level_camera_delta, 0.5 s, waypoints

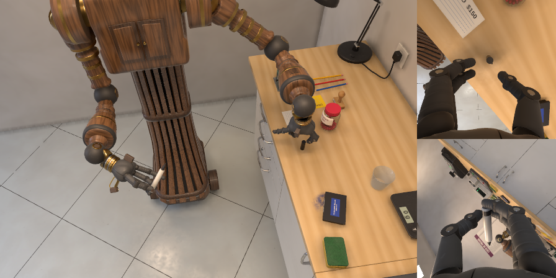R -272 1009 592, 85 25 -47, 15 74 66, 12, tips 0 -16 144, 23 1 143, 0 14 147, -23 78 145. L 284 1071 824, 13 97 19, 85 -1 -53, 41, tips 0 31 145, 23 -28 146, 0 -28 146, -23 -102 130. Camera 1165, -6 79 62, 100 7 0

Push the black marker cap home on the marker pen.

R500500500500500500488t500507497i500500499m500487495r500501500 L511506504503500500501t500500500i500500500m500500500r500499499
